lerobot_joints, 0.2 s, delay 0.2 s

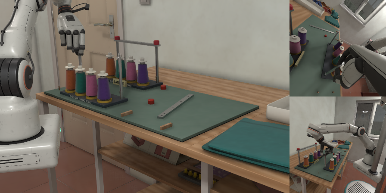R joints -78 44 52 -85 156 83, 263 550 168, 0 0 -100, 25 -97 0, 0, tips 24 51 155, 26 80 156, 9 64 89, -14 60 80, -31 59 73. Torso joints 424. Base. Camera 281 -1173 466, 15 95 -28, 99 -17 -3
{"j1.pos": -77.5, "j2.pos": 44.4, "j3.pos": 52.5, "j4.pos": -84.8, "j5.pos": 156.2, "j6.pos": 82.8, "grip.pos": 0, "thumb_x.pos": 23.9, "thumb_y.pos": 51.4, "thumb_z.pos": 154.8, "index_x.pos": 26.1, "index_y.pos": 79.7, "index_z.pos": 155.8, "middle_x.pos": 9.0, "middle_y.pos": 63.8, "middle_z.pos": 89.3, "ring_x.pos": -14.1, "ring_y.pos": 60.1, "ring_z.pos": 79.8, "little_x.pos": -30.8, "little_y.pos": 59.2, "little_z.pos": 72.5, "t1.pos": 424.5, "forward.pos": 0.0, "left.pos": 0.0, "turn_left.pos": 0.0}

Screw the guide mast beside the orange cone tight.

{"j1.pos": -78.8, "j2.pos": 41.0, "j3.pos": 57.9, "j4.pos": -79.5, "j5.pos": 145.0, "j6.pos": 85.0, "grip.pos": 2, "thumb_x.pos": 23.5, "thumb_y.pos": 49.0, "thumb_z.pos": 155.3, "index_x.pos": 24.9, "index_y.pos": 82.3, "index_z.pos": 156.2, "middle_x.pos": 9.0, "middle_y.pos": 63.2, "middle_z.pos": 89.9, "ring_x.pos": -14.3, "ring_y.pos": 60.5, "ring_z.pos": 79.4, "little_x.pos": -30.2, "little_y.pos": 59.0, "little_z.pos": 73.1, "t1.pos": 424.5, "forward.pos": 0.1, "left.pos": 0.1, "turn_left.pos": 0.0}
